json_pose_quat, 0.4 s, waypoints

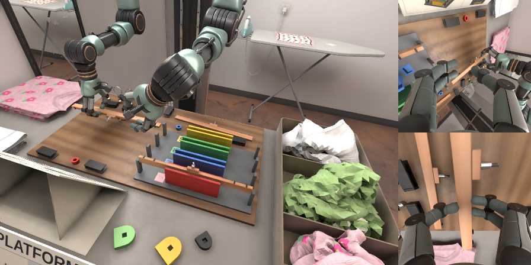R 408 -206 902, 1 4 -100, 100 6 1, 19, tips 0 -18 128, 12 18 130, -12 18 129. L 543 38 1036, -20 -65 -73, -22 -70 68, 23, tips 0 21 145, 12 -20 147, -12 -20 146. Base. Camera 955 336 1397, -74 -18 -64, -29 96 6
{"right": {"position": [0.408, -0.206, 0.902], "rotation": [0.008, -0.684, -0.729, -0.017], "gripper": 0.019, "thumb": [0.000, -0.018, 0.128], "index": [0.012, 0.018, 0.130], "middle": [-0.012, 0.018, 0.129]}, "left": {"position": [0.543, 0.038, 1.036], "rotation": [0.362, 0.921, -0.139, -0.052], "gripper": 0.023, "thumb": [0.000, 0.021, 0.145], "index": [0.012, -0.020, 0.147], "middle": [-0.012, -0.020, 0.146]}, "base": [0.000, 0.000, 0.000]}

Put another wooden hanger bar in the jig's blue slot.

{"right": {"position": [0.458, -0.154, 0.928], "rotation": [0.040, -0.536, -0.836, -0.114], "gripper": 0.004, "thumb": [0.000, -0.006, 0.122], "index": [0.012, 0.008, 0.126], "middle": [-0.012, 0.009, 0.125]}, "left": {"position": [0.543, 0.040, 1.040], "rotation": [0.377, 0.917, -0.121, -0.049], "thumb": [0.000, 0.020, 0.145], "index": [0.012, -0.020, 0.146], "middle": [-0.012, -0.019, 0.146]}}
